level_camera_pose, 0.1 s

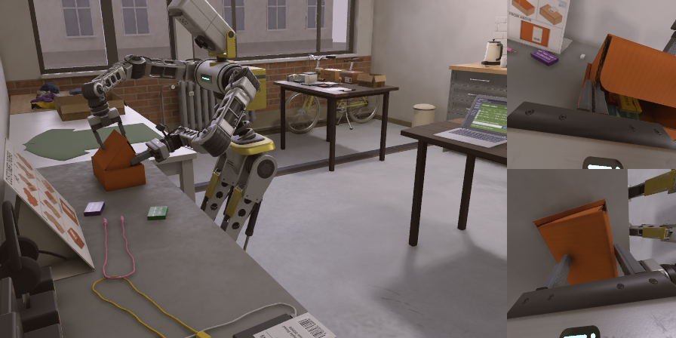R -551 424 1658, 22 97 11, 87 -24 44, 80. L -450 468 1552, -83 28 -48, -51 -4 86, 2. Base. Camera 563, -1 31 95, 100 2 0
R362606664522597511587476544080 L387617638417528452449496586002 B500500500

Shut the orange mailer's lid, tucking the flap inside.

R362607665522597511586475544079 L387617638416528453450495587000
